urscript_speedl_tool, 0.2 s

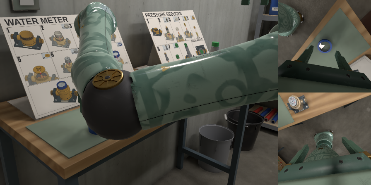R 338 1 788, 0 100 0, 75 0 67, 110. L -95 263 584, 0 100 1, -97 0 24, 72. Base. Camera 319, 1 35 94, 100 -2 0

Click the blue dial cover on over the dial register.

speedl(in_tool([0.000, 0.000, 0.000, 0.00, 0.00, 0.00]), a=5) # right
rq_move(0) # right
speedl(in_tool([-0.004, 0.001, 0.067, 0.00, 0.00, 0.00]), a=5) # left
rq_move(87) # left
set_base([0.000, 0.000, 0.00])
